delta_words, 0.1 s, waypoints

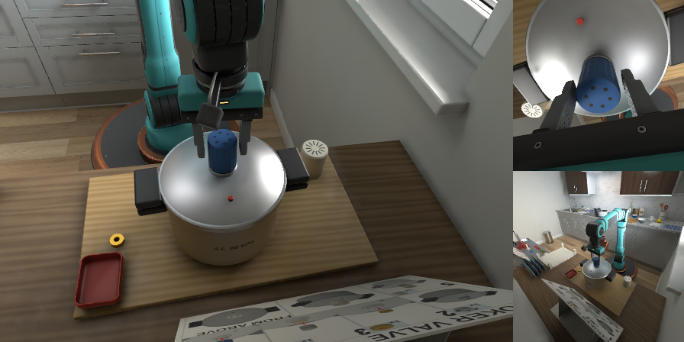R -31 397 395, 0 100 0, -99 0 -15, 55. Camera 614, 4 75 66, 100 -6 0

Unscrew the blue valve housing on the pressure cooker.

R down 4 tipnear 1 open 6
